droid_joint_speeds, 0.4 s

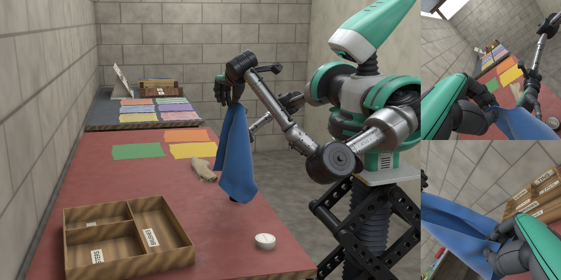R joints 39 64 -58 117 -5 16 154, 438 -41 224, -16 99 -4, 99 16 -1, 0, tips 17 46 121, 22 57 125, 4 55 124, -13 53 122, -28 55 109. L joints 69 23 -25 91 99 -91 -31, 475 30 398, -2 -41 -91, -2 91 -41, 0, tips 15 -44 122, 22 -57 125, 4 -54 124, -12 -51 122, -27 -52 109. Torso joints 278. Base. Camera 741 1238 641, -15 -95 -28, -99 16 0

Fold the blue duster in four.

[-0.41, 0.18, 0.40, 0.41, 0.09, -0.67, -0.19, 1.00, 0.000, 0.000, 0.000, 0.000, 0.000, 0.000, 0.000, 0.000, 0.000, 0.000, 0.000, 0.000, 0.000, 0.000, 0.000, -0.15, 0.19, 0.06, 0.33, -0.16, 0.16, 0.40, 1.00, 0.000, 0.000, 0.000, 0.000, 0.000, 0.000, 0.000, 0.000, 0.000, 0.000, 0.000, 0.000, 0.000, 0.000, 0.000, 0.000, 0.000, 0.000, 0.000]
